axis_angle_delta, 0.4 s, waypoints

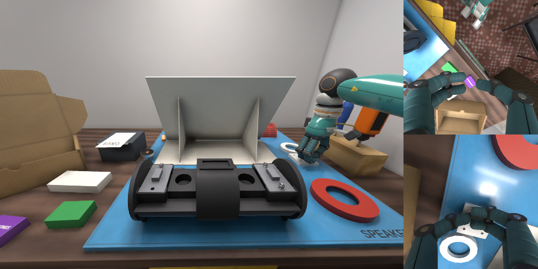R 517 -424 823, -1 1 -100, -21 98 1, 0, tips 0 -9 129, 12 9 131, -12 6 129. L 336 252 998, 1 -1 -100, -63 77 -1, 15, tips 0 17 129, 12 -15 131, -12 -15 131. Base. Head -9 23. Camera 199 -15 1074, 91 -15 -39, -16 -99 0

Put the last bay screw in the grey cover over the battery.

right position: -0.5 0.2 3.3; rotation: -0.04 -0.25 0.97 2.1; thumb: 0.0 0.2 -0.1; index: 0.0 -0.2 -0.1; middle: 0.0 0.0 0.0
left position: 0.0 0.0 0.0; gripper: 1.5; thumb: 0.0 0.0 0.0; index: 0.0 0.0 0.0; middle: 0.0 0.0 0.0
base: 0.0 0.0 0.0
